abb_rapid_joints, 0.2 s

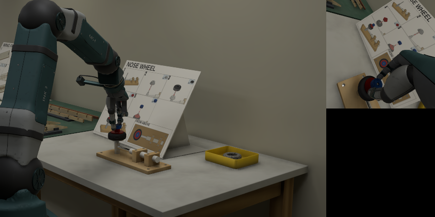R joints -34 14 101 28 0, 522 331 955, 0 0 -100, 83 56 0, 14, tips 17 25 125, 15 65 126, 7 44 72. Torso joints 477. Base. Camera -364 -1057 1314, 60 78 -18, 80 -61 2
MoveAbsJ [-34.1,14.0,101.3,27.8,-0.2], vmax, fine, tool0;
g_MoveTo 14.4;
Set_thumb [17.3,25.4,124.8];
Set_index [14.8,65.4,125.7];
Set_middle [6.8,44.3,72.0];
Set_torso [476.5];
Set_base [0.0,0.0,0.0];

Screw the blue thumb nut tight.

g_MoveTo 17.8;
Set_thumb [9.3,23.4,124.8];
Set_index [21.8,67.4,125.7];
Set_middle [6.8,44.2,71.2];
